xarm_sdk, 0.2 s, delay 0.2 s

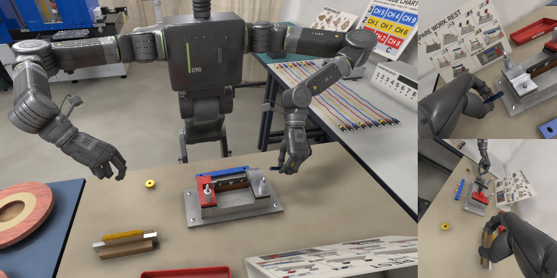R 435 -330 186, 0 1 -100, 34 94 1, 35, tips 15 22 124, 24 71 125, 6 72 125, -10 40 66, -21 39 60. L 428 179 95, 0 -20 -98, -100 -1 0, 7, tips 15 -35 124, 24 -57 126, 6 -57 125, -10 -42 56, -22 -42 51. Base. Camera 895 -127 638, -77 11 -63, 17 98 -3
right.set_servo_cartesian([434.8, -330.3, 185.8, 179.7, -0.4, 160.3])
right.set_gripper_position(309)
right.move_thumb(15.2, 21.5, 124.3)
right.move_index(23.6, 71.3, 125.2)
right.move_middle(6.5, 71.5, 125.1)
right.move_ring(-9.7, 40.2, 65.8)
right.move_little(-21.4, 38.7, 59.6)
left.set_servo_cartesian([428.0, 179.4, 94.5, 179.8, -11.7, -89.6])
left.set_gripper_position(66)
left.move_thumb(15.3, -34.7, 124.1)
left.move_index(23.7, -56.8, 125.8)
left.move_middle(6.0, -57.4, 125.1)
left.move_ring(-10.4, -42.1, 56.0)
left.move_little(-21.9, -42.1, 50.9)
base.move(0.0, 0.0, 0.0)

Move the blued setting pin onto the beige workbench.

right.set_servo_cartesian([435.2, -330.5, 185.7, 179.7, -0.4, 160.3])
right.move_thumb(15.3, 21.4, 124.3)
right.move_middle(6.4, 70.8, 125.0)
right.move_little(-21.2, 38.6, 59.5)
left.set_servo_cartesian([426.6, 186.4, 28.2, 179.8, -12.2, -89.1])
left.set_gripper_position(0)
left.move_thumb(16.5, -45.1, 120.8)
left.move_index(22.1, -50.0, 123.0)
left.move_middle(5.4, -52.6, 122.7)
left.move_ring(-10.6, -42.3, 55.9)
left.move_little(-21.2, -41.3, 51.3)
